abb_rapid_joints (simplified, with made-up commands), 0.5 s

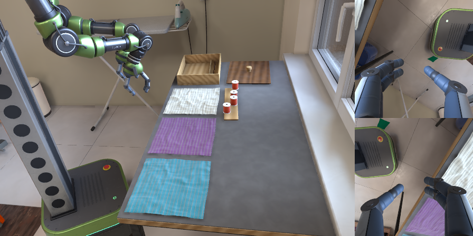R joints -19 5 75 12 -113 20, 411 -90 109, 7 0 -100, 100 0 7, 42, tips 0 -30 145, 12 29 147, -12 29 147. L joints -19 6 74 12 -114 20, 412 94 107, 7 0 -100, -100 0 -7, 42, tips 0 30 145, 12 -29 147, -12 -29 147. Torso joints 785. Base. Camera 206 -1296 729, 25 80 -55, 93 -36 -11
T_ROB_R: MoveAbsJ [-18.6,5.0,74.7,11.8,-113.5,20.1], v10, fine, tool0;
T_ROB_R: g_MoveTo 41.9;
T_ROB_R: Set_thumb [0.0,-30.0,145.4];
T_ROB_R: Set_index [11.5,29.0,146.7];
T_ROB_R: Set_middle [-11.5,29.0,146.7];
T_ROB_L: MoveAbsJ [-18.8,5.5,74.0,11.7,-113.5,19.9], v10, fine, tool0;
T_ROB_L: g_MoveTo 41.5;
T_ROB_L: Set_thumb [0.0,29.8,145.2];
T_ROB_L: Set_index [11.5,-28.8,146.6];
T_ROB_L: Set_middle [-11.5,-28.8,146.6];
Set_torso [784.8];
Set_base [0.0,0.0,0.0];

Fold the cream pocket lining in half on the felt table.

T_ROB_R: MoveAbsJ [-18.8,4.7,75.1,11.8,-113.7,20.4], v50, fine, tool0;
T_ROB_R: g_MoveTo 42.2;
T_ROB_R: Set_thumb [0.0,-30.0,146.0];
T_ROB_R: Set_index [11.5,29.3,146.8];
T_ROB_R: Set_middle [-11.5,29.3,146.8];
T_ROB_L: MoveAbsJ [-18.8,5.0,74.7,11.7,-113.7,20.0], v80, fine, tool0;
T_ROB_L: g_MoveTo 42.0;
T_ROB_L: Set_thumb [0.0,30.1,145.2];
T_ROB_L: Set_index [11.5,-28.5,146.6];
T_ROB_L: Set_middle [-11.5,-28.5,146.6];
Set_base [29.5,14.5,-3.2];
